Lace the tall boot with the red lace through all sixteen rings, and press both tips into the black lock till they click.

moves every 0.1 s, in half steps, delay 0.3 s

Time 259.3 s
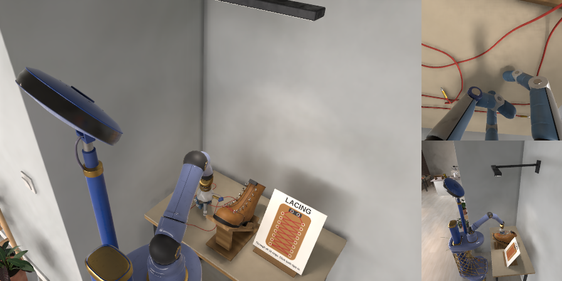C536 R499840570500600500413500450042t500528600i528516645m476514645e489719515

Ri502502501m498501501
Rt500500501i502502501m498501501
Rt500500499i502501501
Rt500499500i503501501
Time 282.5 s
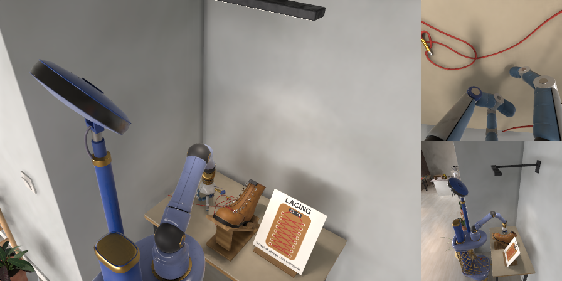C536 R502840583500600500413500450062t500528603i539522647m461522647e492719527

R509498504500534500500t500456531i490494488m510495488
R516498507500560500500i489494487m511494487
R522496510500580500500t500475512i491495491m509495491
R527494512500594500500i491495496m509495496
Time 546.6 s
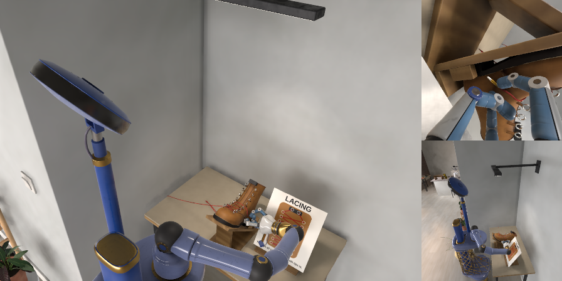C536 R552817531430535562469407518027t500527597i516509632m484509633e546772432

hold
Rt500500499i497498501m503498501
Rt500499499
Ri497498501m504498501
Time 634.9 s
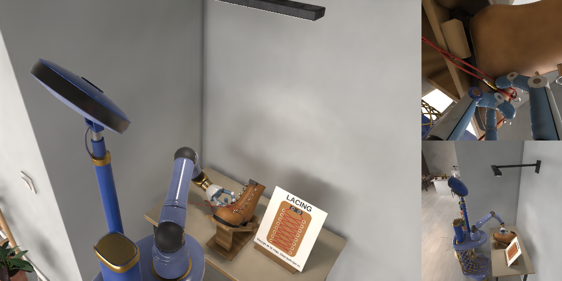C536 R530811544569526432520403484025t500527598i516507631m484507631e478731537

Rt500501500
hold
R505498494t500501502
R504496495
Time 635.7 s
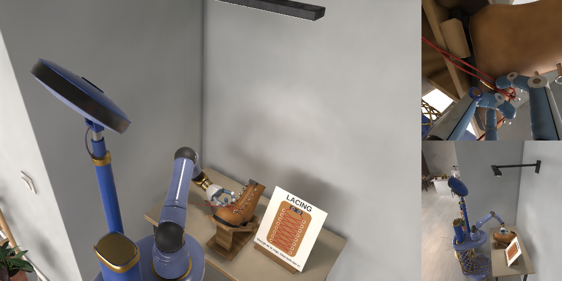C536 R530811544569526432520403483025t500528599i516507631m485507630e478731537

Rt500500499
hold
R506500492
Rt500500501
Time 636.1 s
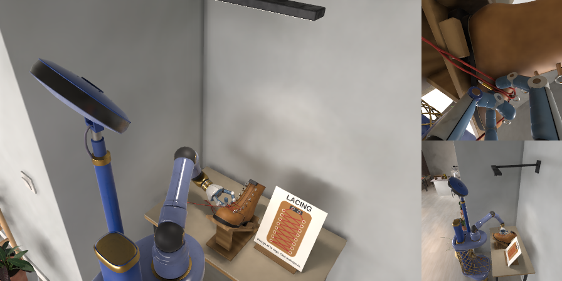C536 R530810544569526432520403483024t500527598i516507631m485506630e478730537

Rt500500502
hold
hold
R502498496t500500498
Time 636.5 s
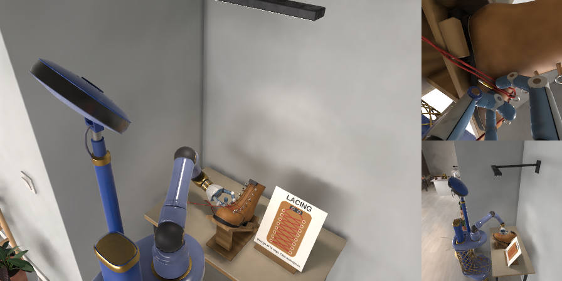C536 R530811544569526432520403483025t500527599i516507631m485506630e477730537

R497498501
R496502500
R495506498
R498506495
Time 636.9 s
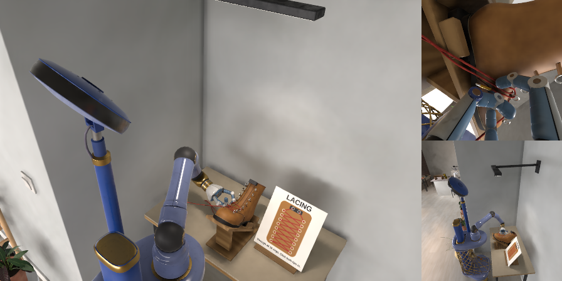C536 R529810544569526432520403483026t500527598i516508632m485508631e477731537

R501504494t500500501
R506502492
R509502491t500500502
R509502491
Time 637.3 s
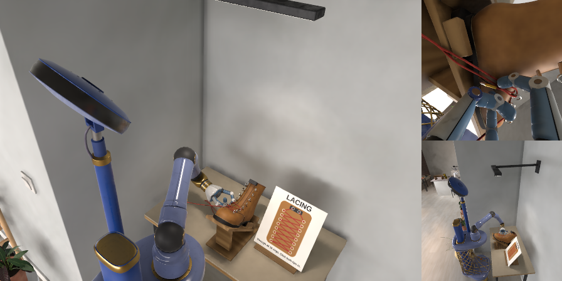C536 R529811544569526432520403483028t500527597i517510632m484509632e477731537

hold
Rt500500498
hold
hold
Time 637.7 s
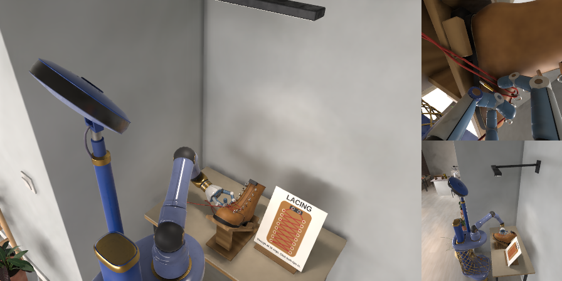C536 R529811543569526432520403484027t500527599i517510632m484509631e477731537

hold
Ri496498501m504498501
Rt500500501
hold
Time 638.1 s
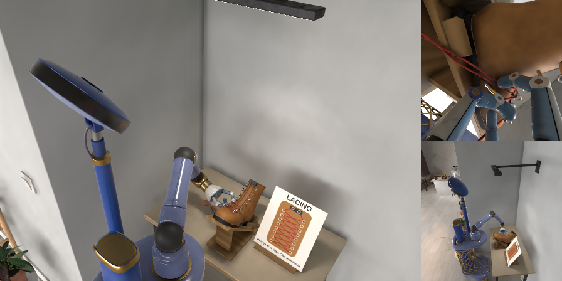C536 R529811543569526432520403484027t500527597i517510632m484509631e477731537

Rt500500502m504498501
Rt500500502i496498501m504499501
Rm504499501
Rt500500498m504499500
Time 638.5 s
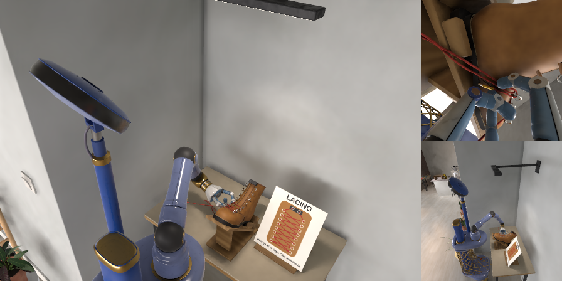C536 R529811543569526433520403484023t500527598i516509632m489506631e477731537

Rt500499499i496498501m504498501
Rt500499499i496498501
Rt500500499m503497500
Ri496498501m503497500
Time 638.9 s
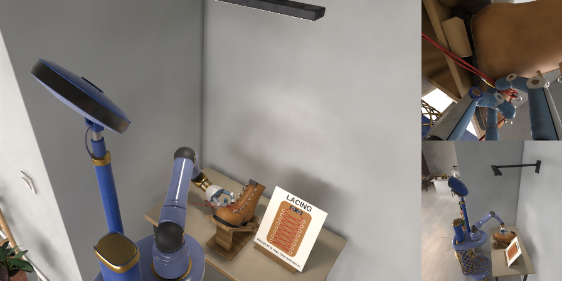C536 R529811543569526433520403484017t500527598i513508631m494504631e477731537

Rt500501500i496498501m503497499
Rm503497499
R506504492t500500502
Rt500500502i496498501
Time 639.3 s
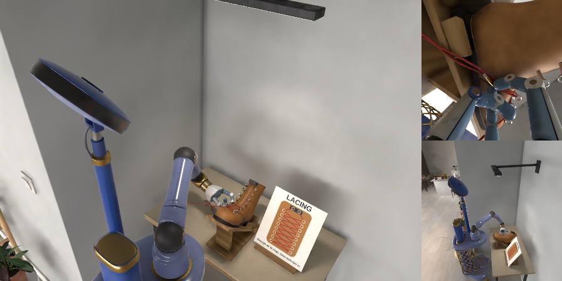C536 R529811543569526432520403484014t500527598i511506631m495502632e477731537

Rm503498499
R505504494t500500498
Rt500499499m503497499
R503504493t500499499i496498500
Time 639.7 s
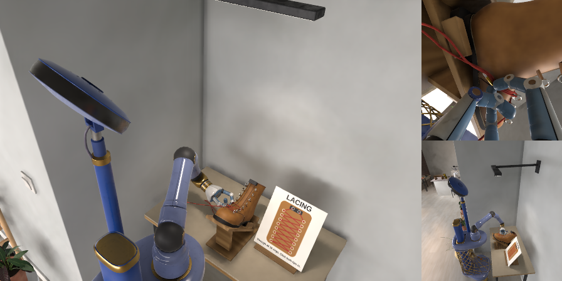C536 R529811543569526433520403484013t500527600i511506631m495502632e477731537

Rt500500499
Rt500500499
R505502494
Rt500500501i496498501m504498500
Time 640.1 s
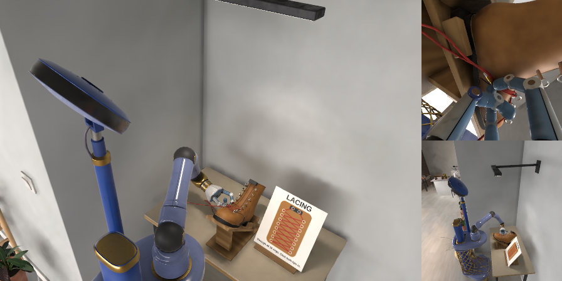C536 R529811543569526432520403484013t500527598i510506632m495501633e477731537

Rt500501502m504499500
Rt500501502i493497495
Ri493497495m507498494
Rt500499498m507498494
Rt500499499i493497495m504499497
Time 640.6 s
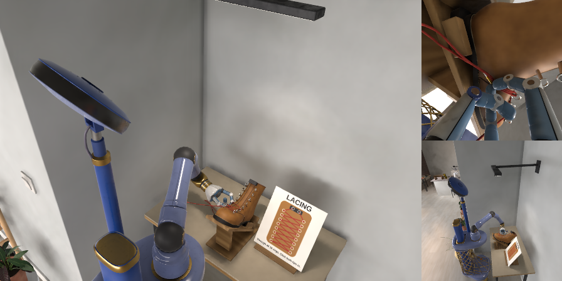C536 R529811544569526433520403484013t500527599i510505633m496501634e477731537

Rt500499499i493498496
Rt500500499
Rt500500499
Rt500501500
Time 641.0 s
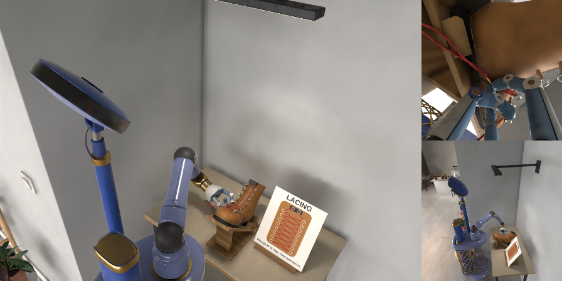C536 R529811543569526432520403484012t500527598i510505631m496500633e477731537

Rt500500501
Rt500500502m503499499
Rt500500502
hold
Rt500500498
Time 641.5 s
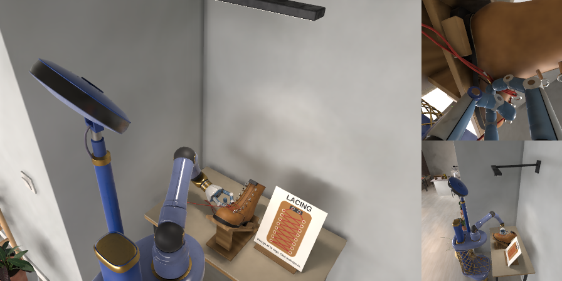C536 R529811543569526432520403483012t500527598i510505631m496501633e477731537

Rt500499501
R502504496t500499501i497499498m502500499
Rt500499500
R502502496t500500499
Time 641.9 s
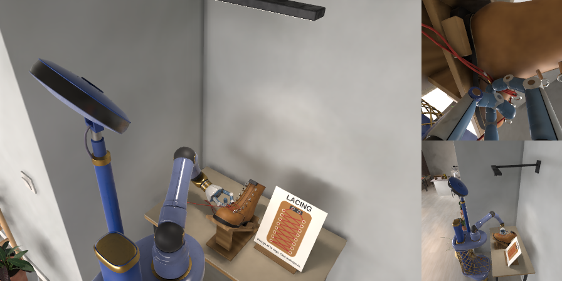C536 R529811543569526432520403483012t500527599i510505631m496501633e477731537

Ri496498498
Rt500500498
Rt500500499i498499499m501499500
Rt500501500i499500500m501500500
Ri501501500m499501500
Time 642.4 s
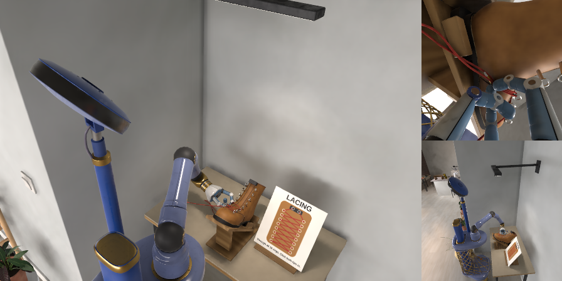C536 R529811543569526432520403483012t500526598i510506631m496501633e477731537

Rt500499500i501501501m498501501
Rt500499501i502501502m499502502
Ri502501502m499502502
Rt500499500
Rt500500499
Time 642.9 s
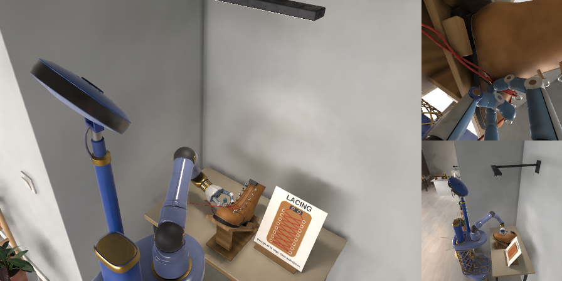C536 R529811543569526432520403483013t500526598i511506631m495502633e477731537

hold
Rt500501498
Rt500501499i502501501
Rt500501500m498501501
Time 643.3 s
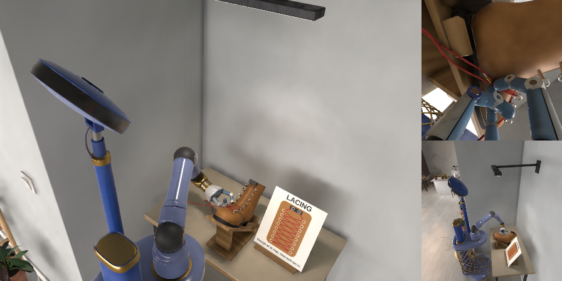C536 R529811543569526432520403483013t500526598i511507631m496502633e477731537

Rt500501501
Rt500500501
hold
R500500500500502500500t500485520i496497502m497503500
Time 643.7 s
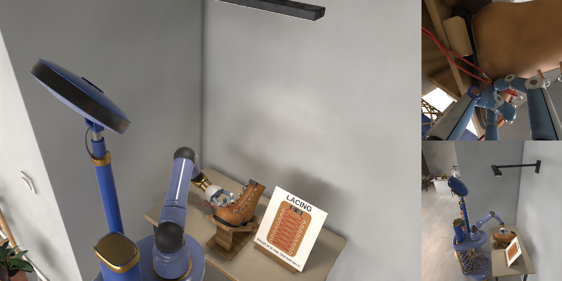C536 R529811543569526432520403483014t500527598i511507631m495502633e477731537

R490496507500504500500t500458535i501500503m491506500
R482492511499504502500t500461530i503501503m489507499
R478490514499504502500i505503501m492504500
R481490513498504499500t500487505i503502499
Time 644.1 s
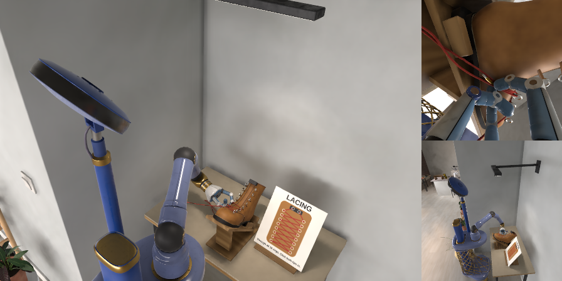C536 R528811544568526431520403483006t500513616i510506633m493504633e477731537

Rm500500501
R497498501500502500500t500497501
Rm501500500
R500500500
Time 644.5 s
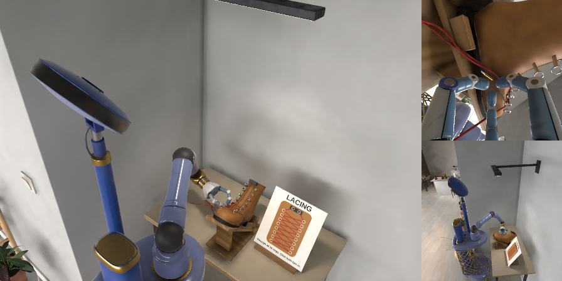C536 R524809546566525429520403484017t500485632i515508633m485508633e475732538

Rt500500501
Rt500504504
Rt500506501
Rt500510495
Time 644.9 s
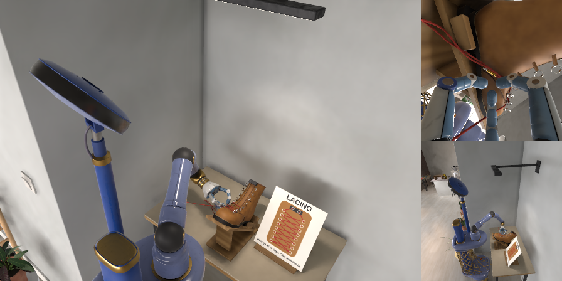C536 R524809546566526429520403483017t500483633i515508633m486508633e475732538

Rt500510495
Rt500510495
Rt500510494
Rt500509494
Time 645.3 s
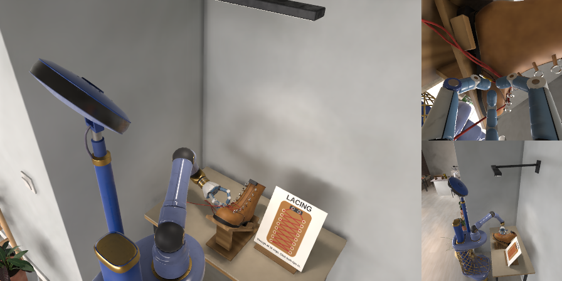C536 R524809546566526429520403483011t500493631i515508633m486508633e475732538

Rt500509494
Rt500509493
Rt500508493
Rt500508493
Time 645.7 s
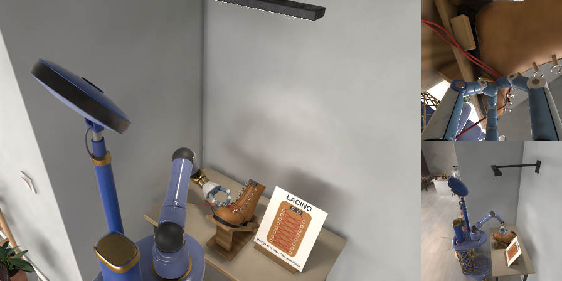C536 R524809546566526429520403483010t500506624i515508633m486508633e475732538

Rt500508492
Rt500507492
Rt500507492
Rt500507491
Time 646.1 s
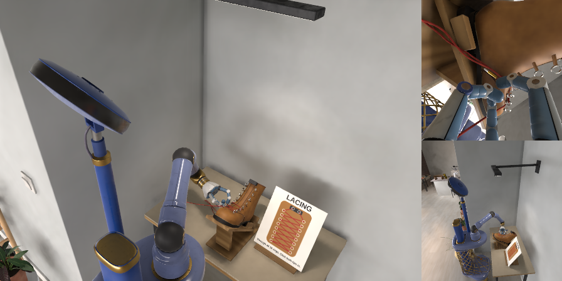C536 R524809546566526429520403483016t500515616i515508633m486508633e475732538

Rt500506491
Rt500506491
Rt500504493
hold
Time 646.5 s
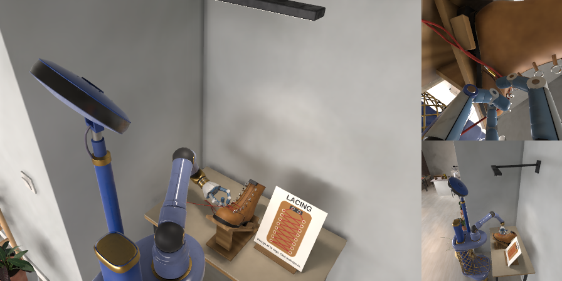C536 R524809546566526429520403483022t500523605i515508633m486508633e475732538

Rt500501499
Rt500501501
hold
Rt500500498
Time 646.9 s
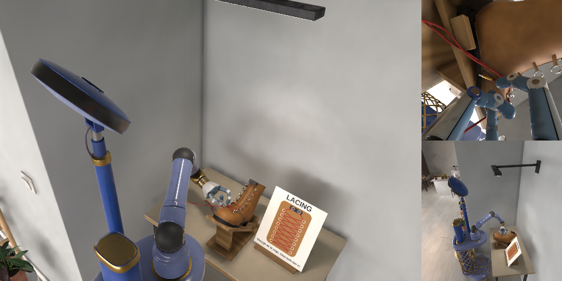C536 R524809546566526429520403483024t500527599i515508633m486508633e475732538

Rt500499499
Rt500499499
Rt500499499
Rt500500499
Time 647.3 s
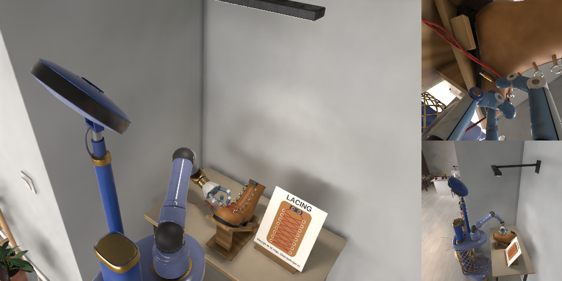C536 R524809546566526429520403483025t500527598i515508633m486508633e475732538

hold
Rt500501501
Rt500501502
hold
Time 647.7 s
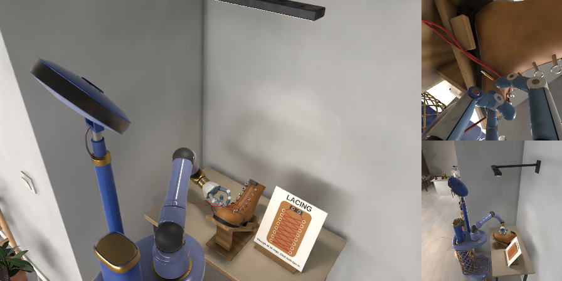C536 R524809546566526429520403483024t500527597i515508633m486508633e475732538

hold
Rt500499499
Rt500499499
hold
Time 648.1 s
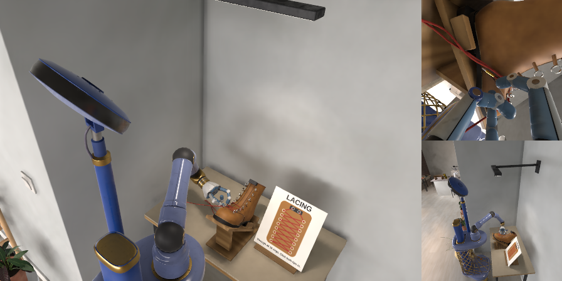C536 R524809546566526429520403483025t500528599i515508633m486508633e475732538

Rt500500499
hold
hold
Rt500500501
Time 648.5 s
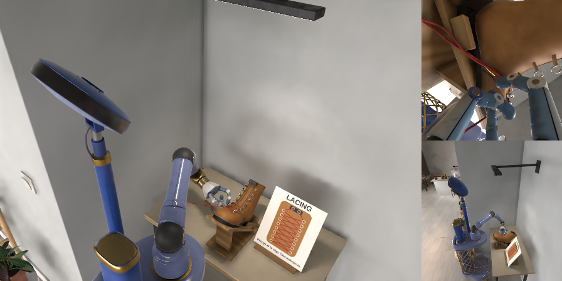C536 R524809546566526429520403483024t500527598i515508633m486508633e475732538

Rt500500502
hold
hold
Rt500500498
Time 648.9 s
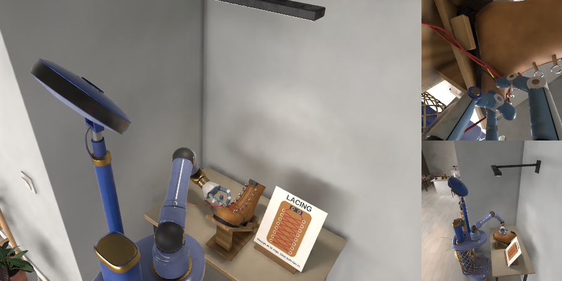C536 R524809546566526429520403483025t500527599i515508633m486508633e475732538

hold
hold
hold
hold
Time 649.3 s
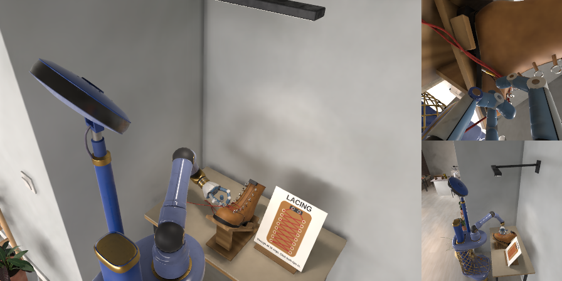C536 R524809546566526429520403483024t500527598i515508633m486508633e475732538

R509512495t500500501
R515522491
R518520489t500500502
R515510487
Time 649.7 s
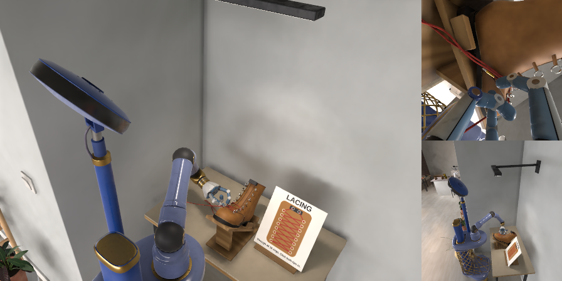C536 R525810546566526429520403483025t500527597i515508633m486508633e476733538

R509502489
Rt500500498
R500500500t500499498
hold
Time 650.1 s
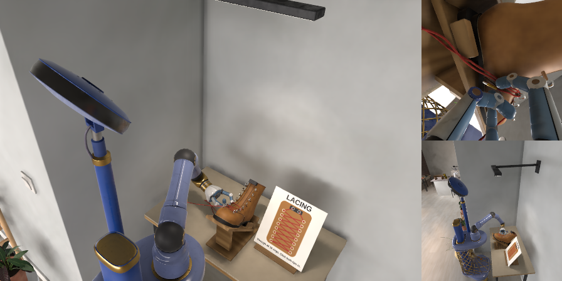C536 R528813543566526429520403483024t500527599i515508632m486508633e477734538

hold
R501500498
Rt500501501
R503500497
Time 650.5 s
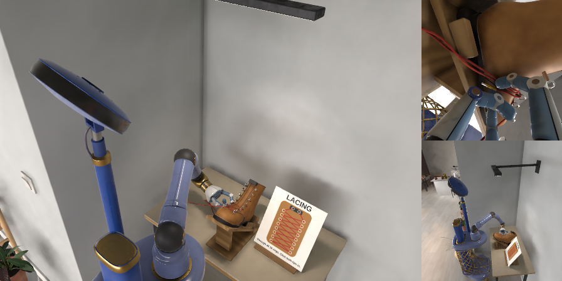C536 R528813543566526429520403483024t500526597i515508632m486508633e477734538

hold
R504500495t500501502
hold
R504502495t500499499i500501501
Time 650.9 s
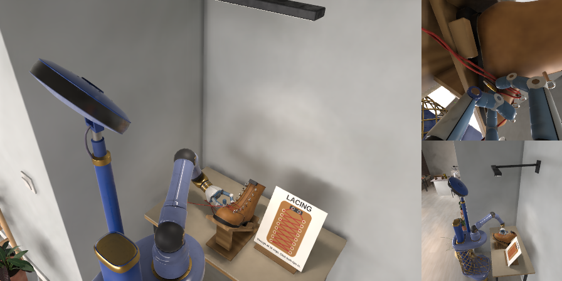C536 R528813543566526429520403483024t500527598i514508632m486508633e477734538

R505502494t500499499
R500500500t500499499
R500498500t500500499
hold
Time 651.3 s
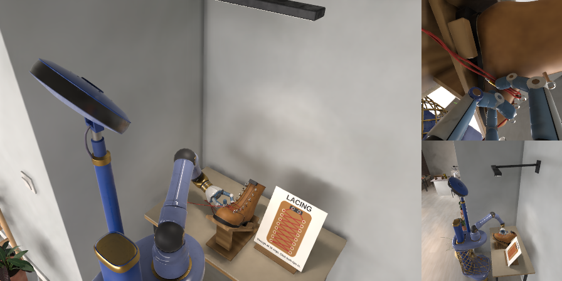C536 R528813543566526429520403483023t500527599i514508631m486508632e477734538

hold
Rt500500501
hold
R501500498t500501502
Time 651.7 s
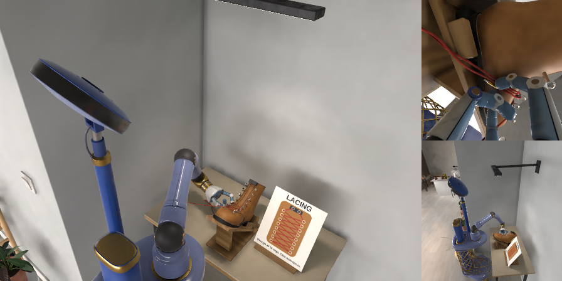C536 R528813543566526429520403483023t500527598i514507631m486508633e477734538

hold
R502500496t500500498
R504500495t500499499
Rt500499499
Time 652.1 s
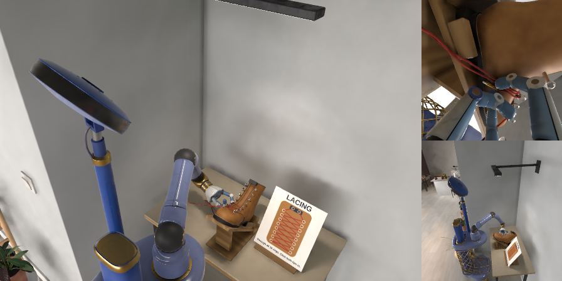C536 R528813543566526429520403483024t500528600i514507631m486508633e477734538

Rt500499499
Rt500500499
Rt500501500
Rt500501501
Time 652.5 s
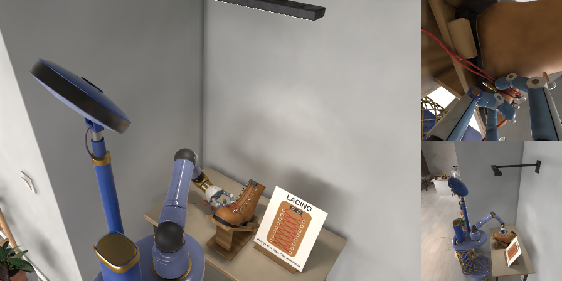C536 R528813543566526429520403483023t500527597i514507631m486508632e477734538

R504502495t500501502
R505502494t500500502
hold
Rt500499499
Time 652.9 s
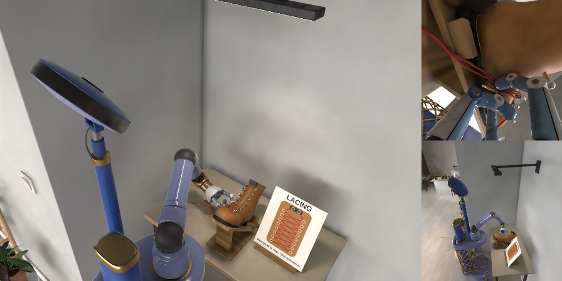C536 R528813543566526429520403483024t500528598i514508631m486508632e477734538

hold
hold
Rt500500499
hold
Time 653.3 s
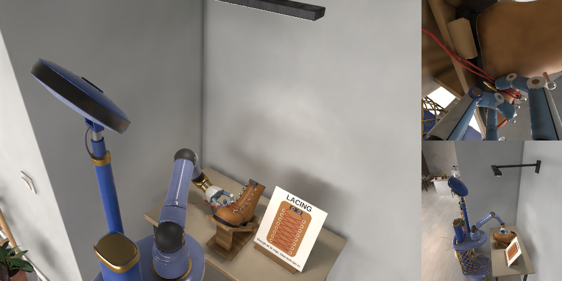C536 R528813543566526429520403483023t500527598i514508631m486508632e477734538

R501500498499500502500
R497498501499498502500t500500501
R496494500
R495490496t500501502
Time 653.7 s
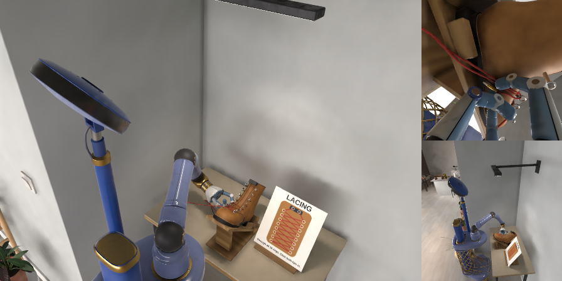C536 R528813543566526429520403484023t500527598i514508631m486508632e477734538

R499494493
R501498494t500500499
R505500494t500499499
R506502492
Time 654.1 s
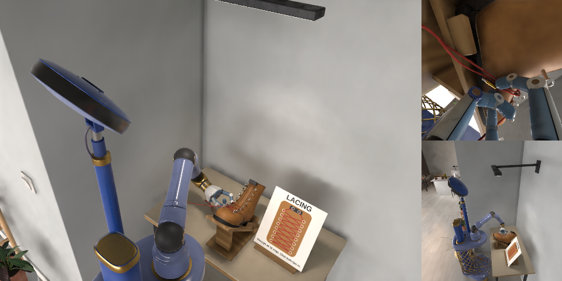C536 R527812543566526430521403484024t500528600i514508632m486508633e476732538

R506502492t500499499
Rt500500499
Rm499500501
Rt500501501
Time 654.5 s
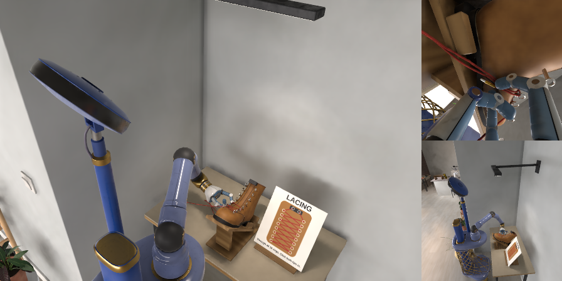C536 R527812542567526430521403484023t500527598i514508631m486509632e476732538

hold
Rt500501502
hold
Rt500499499
